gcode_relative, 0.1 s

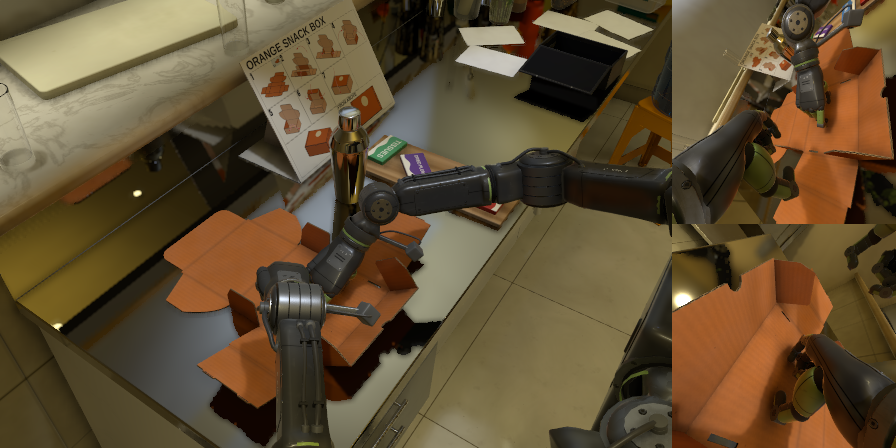R 584 -4 0, 25 1 -97, 3 100 2, 30, tips 14 16 107, 16 78 108, 6 44 74, -10 40 66, -22 39 60. L 561 141 136, 30 -1 -95, -57 80 -19, 30, tips 15 -16 107, 16 -78 108, 6 -43 74, -10 -40 66, -21 -39 60. Base. Camera 115 620 911, 43 -60 -67, -82 -58 -1

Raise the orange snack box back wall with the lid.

T1 G91 G1 X0.0 Y0.0 Z0.0 A0.0 B0.0 C0.0 S32.5
T2 G91 G1 X7.9 Y-0.9 Z-1.8 A1.3 B-0.3 C-3.7 S29.3
